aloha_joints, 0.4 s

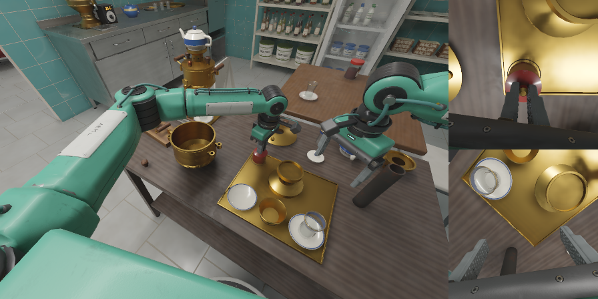R joints 113 45 -103 119 -75 86 -59, 486 -181 920, -1 -1 -100, 76 65 -1, 102. L joints 86 16 -91 83 85 -88 130, 629 10 788, 1 1 -100, -89 45 -1, 12. Torso joints 486. Base. Head 15 46. Camera 133 20 1278, 67 18 -72, 26 -96 0
[1.497, 0.278, -1.588, 1.446, 1.483, -1.530, 2.276, 0.11, 1.964, 0.792, -1.800, 2.073, -1.306, 1.500, -1.038, 0.93, 0.486, 0.000, 0.000, 0.000, 0.266, 0.800]

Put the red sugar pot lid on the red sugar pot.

[1.498, 0.276, -1.587, 1.444, 1.485, -1.533, 2.274, 0.27, 1.963, 0.792, -1.800, 2.073, -1.306, 1.500, -1.038, 0.93, 0.486, 0.000, 0.000, 0.001, 0.266, 0.800]
